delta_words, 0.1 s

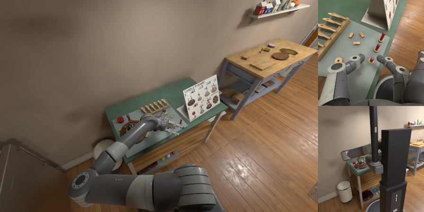R 59 819 582, 43 74 51, 80 -5 -60, 33, tips 0 -30 176, 30 125 157, 0 27 178, -30 124 157. Base. Camera 953, 0 73 68, 100 0 0

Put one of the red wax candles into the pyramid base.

R right 13 down 26 tipaway 1 cw 4t500500500i500500500m500500500r500500500 B500500500
